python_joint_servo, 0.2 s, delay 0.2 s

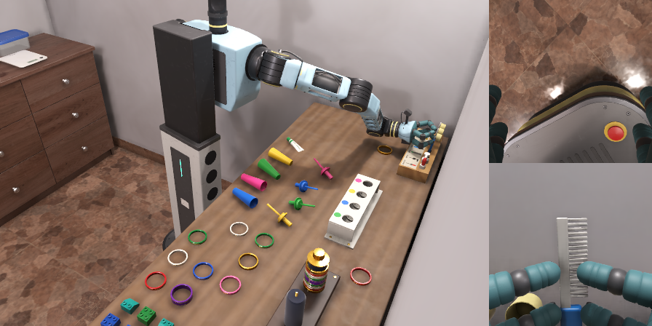R joints 67 56 -115 63 1 -92 -133, 487 -671 892, 19 -97 13, -98 -19 -3, 10, tips 19 -14 107, 19 12 107, -19 15 108, -19 -15 108. L joints 27 26 -122 64 -149 43 59, 144 252 429, -8 23 -97, 82 -54 -19, 112, tips 19 66 131, 19 -66 131, -19 -66 131, -19 66 131. Torso joints 665. Base. Camera -891 -974 1665, 60 54 -59, 67 -74 0
right.servo_j([1.178, 0.985, -2.014, 1.105, 0.014, -1.604, -2.321])
right.gripper.move(0.010)
right.move_thumb(0.019, -0.014, 0.107)
right.move_index(0.019, 0.012, 0.107)
right.move_middle(-0.019, 0.015, 0.108)
right.move_ring(-0.019, -0.015, 0.108)
left.servo_j([0.476, 0.452, -2.127, 1.126, -2.603, 0.754, 1.028])
left.gripper.move(0.112)
left.move_thumb(0.019, 0.066, 0.131)
left.move_index(0.019, -0.066, 0.131)
left.move_middle(-0.019, -0.066, 0.131)
left.move_ring(-0.019, 0.066, 0.131)
torso.move(0.665)
base.move(0.000, 0.000, 0.000)

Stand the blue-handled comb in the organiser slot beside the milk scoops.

right.servo_j([1.126, 0.925, -2.008, 1.014, 0.030, -1.579, -2.289])
right.move_middle(-0.019, 0.013, 0.106)
right.move_ring(-0.019, -0.012, 0.107)
